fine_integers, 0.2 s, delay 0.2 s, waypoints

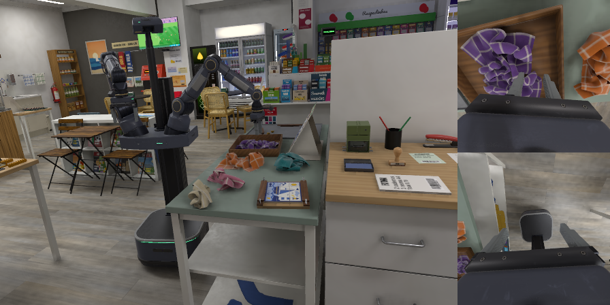R 446 5 305, 0 0 -100, 0 -100 0, 110. L 110 672 132, 0 0 -100, 94 -35 0, 40. Base. Camera 1993 808 576, -94 -16 -28, -15 99 -8
44627,465,30535,31396,-2,-39,11000,10975,67243,13155,25758,17970,41,3987,0,0,0

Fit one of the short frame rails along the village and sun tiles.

44539,508,30583,31407,0,-15,11000,10916,67246,13158,25757,17970,48,3987,-12060,3170,-419
